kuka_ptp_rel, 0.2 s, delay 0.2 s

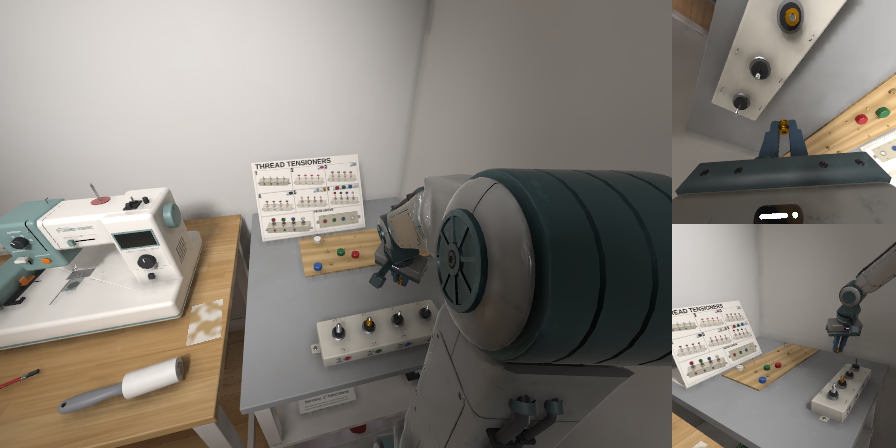R joints 6 -2 -10 131 -20 35 50, 417 -148 135, 23 -27 -94, 78 63 1, 13. Torso joints 444. Base. Camera 9 128 633, 79 -20 -57, -25 -97 0

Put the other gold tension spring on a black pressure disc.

PTP_REL {A1 0.24, A2 -1.73, A3 0.76, A4 3.31, A5 -1.26, A6 -1.30, A7 1.88}
GRIP(0.0)
